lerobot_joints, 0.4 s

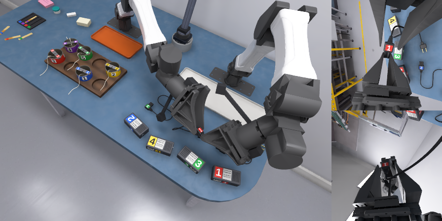R joints 55 51 62 -18 73 -34, 454 298 176, 32 94 -7, -81 23 -54, 40. L joints -22 21 76 70 55 51, 462 330 182, 39 -46 -80, -82 23 -53, 15. Camera 731 338 687, -46 -24 -85, -55 83 6
{"right_j1.pos": 54.6, "right_j2.pos": 51.1, "right_j3.pos": 61.7, "right_j4.pos": -18.3, "right_j5.pos": 73.3, "right_j6.pos": -33.9, "right_grip.pos": 53, "left_j1.pos": -22.3, "left_j2.pos": 21.5, "left_j3.pos": 76.1, "left_j4.pos": 69.5, "left_j5.pos": 55.2, "left_j6.pos": 50.6, "left_grip.pos": 20}

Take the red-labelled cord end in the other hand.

{"right_j1.pos": 54.8, "right_j2.pos": 52.5, "right_j3.pos": 59.5, "right_j4.pos": -17.5, "right_j5.pos": 73.6, "right_j6.pos": -34.3, "right_grip.pos": 53, "left_j1.pos": -22.3, "left_j2.pos": 21.5, "left_j3.pos": 76.1, "left_j4.pos": 69.5, "left_j5.pos": 55.2, "left_j6.pos": 50.6, "left_grip.pos": 7}
